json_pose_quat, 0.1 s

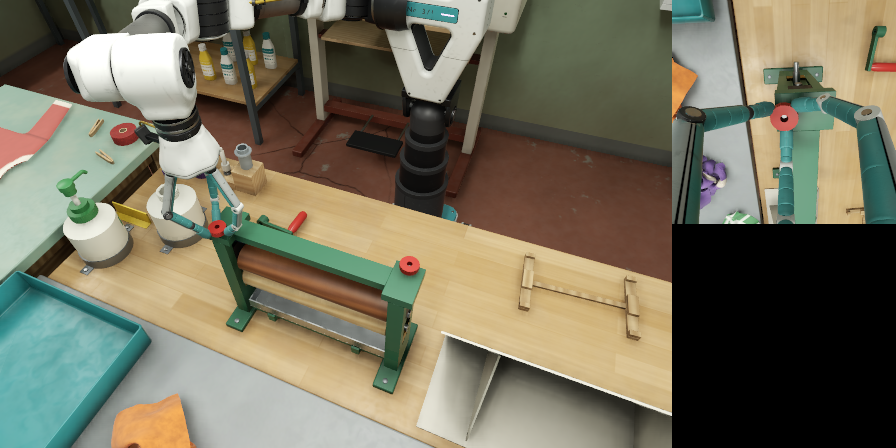R 693 -150 262, 0 0 -100, -87 50 0, 23, tips 0 -18 198, 17 5 199, -14 11 198. Base. Camera 1041 282 830, -58 -33 -75, -45 89 -5
{"arm": {"position": [0.693, -0.150, 0.262], "rotation": [0.001, 0.501, -0.866, -0.001], "gripper": 0.023, "thumb": [0.000, -0.018, 0.198], "index": [0.017, 0.005, 0.199], "middle": [-0.014, 0.011, 0.198]}, "base": [0.000, 0.000, 0.000]}

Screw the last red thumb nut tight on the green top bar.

{"arm": {"position": [0.693, -0.151, 0.264], "rotation": [0.002, 0.396, -0.918, -0.002], "gripper": 0.008, "thumb": [0.000, 0.008, 0.188], "index": [-0.020, -0.011, 0.182], "middle": [0.014, -0.012, 0.183]}}
